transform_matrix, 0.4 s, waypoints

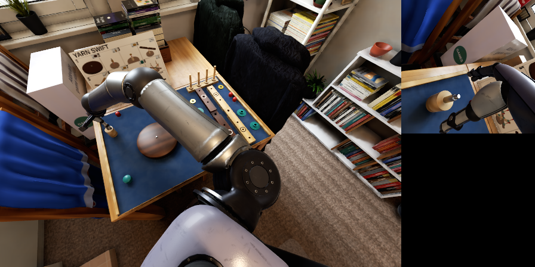R 686 -76 114, 0 0 -100, 99 11 0, 81, tips 13 -10 103, 20 89 104, 5 90 105, -9 34 55. Base. Head -52 59. Camera 94 -54 664, 32 -40 -86, -78 -62 0
matrix: -0.109 0.994 -0.001 0.686 0.994 0.109 0.003 -0.076 0.003 0.000 -1.000 0.114; gripper: 0.081; thumb: 0.013 -0.010 0.103; index: 0.020 0.089 0.104; middle: 0.005 0.090 0.105; ring: -0.009 0.034 0.055
base: 0.000 0.000 0.000
head: -0.902 1.033

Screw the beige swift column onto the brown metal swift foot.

matrix: -0.109 0.994 -0.001 0.685 0.994 0.109 0.003 -0.075 0.003 0.000 -1.000 0.073; gripper: 0.053; thumb: 0.013 0.006 0.104; index: 0.020 0.071 0.105; middle: 0.005 0.073 0.105; ring: -0.008 0.034 0.056
head: -0.902 1.031
